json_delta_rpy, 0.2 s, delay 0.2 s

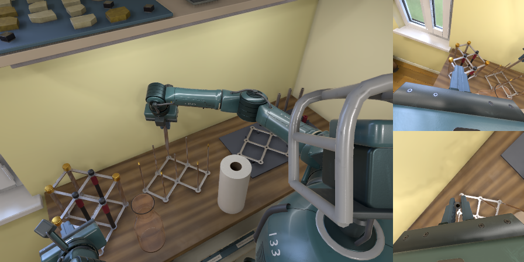R 637 -292 197, 16 -30 -94, -90 -44 -1, 14. L 537 205 317, 82 -30 -49, -34 -94 1, 0. Base. Camera 123 308 906, 38 -62 -69, -85 -52 -1

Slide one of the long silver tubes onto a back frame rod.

{"right": {"position": {"x": 0.0, "y": -0.2, "z": -14.3}, "grip": 0.07}}
